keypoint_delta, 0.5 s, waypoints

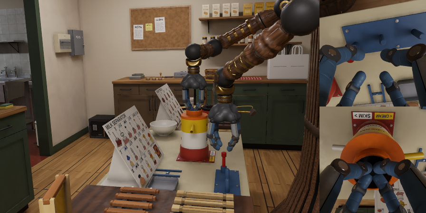R 162 310 1509, 0 100 0, -83 0 -55, 9, tips 0 -15 178, 15 0 178, 0 14 178, -14 0 178. L 257 406 1221, 1 100 0, 40 0 -92, 46, tips 0 33 179, 33 0 179, 0 -33 179, -33 0 178. Base. Camera 1337, -1 19 98, 100 3 0

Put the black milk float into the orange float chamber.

R500501500507500504495500496t500497500i503500500m500504501r496500500 L500500500502500496498500504t500501499i500500500m500500500r501500500 B500500500
